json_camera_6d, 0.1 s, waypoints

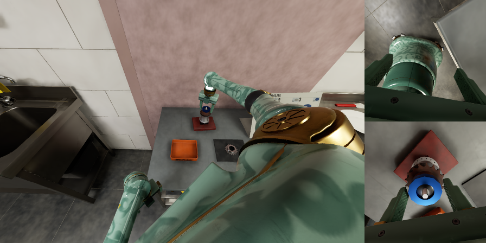R 160 -83 810, 0 69 73, 89 34 -31, 63. L -150 357 558, 0 68 73, 73 -50 47, 110. Base. Camera 695, 0 -68 -73
{"right": {"position": [0.160, -0.083, 0.810], "rotation": [0.463, -0.644, 0.609, 0.887, 0.339, -0.314], "gripper": 0.063}, "left": {"position": [-0.150, 0.357, 0.558], "rotation": [-0.687, -0.531, 0.496, 0.727, -0.502, 0.469], "gripper": 0.110}, "base": [0.000, 0.000, 0.000]}

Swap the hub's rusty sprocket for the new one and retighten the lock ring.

{"right": {"position": [0.159, -0.084, 0.810], "rotation": [0.989, -0.108, 0.105, 0.151, 0.721, -0.676], "gripper": 0.063}, "left": {"position": [-0.150, 0.356, 0.557], "rotation": [-0.687, -0.532, 0.496, 0.727, -0.502, 0.468], "gripper": 0.110}, "base": [0.000, 0.000, 0.000]}
